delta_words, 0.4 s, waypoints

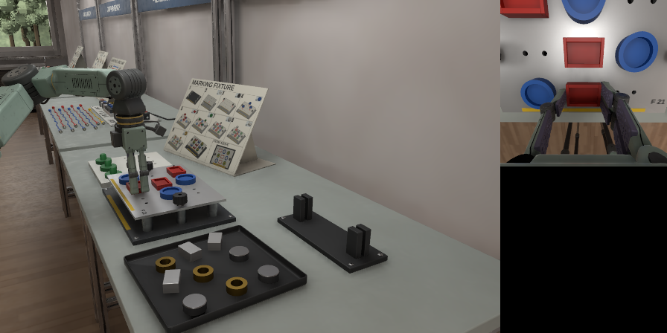R -290 366 994, 0 100 0, 48 0 -88, 55. Base. Camera 1305, 0 31 95, 100 0 0

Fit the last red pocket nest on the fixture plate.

R down 3 open 14 B500500500
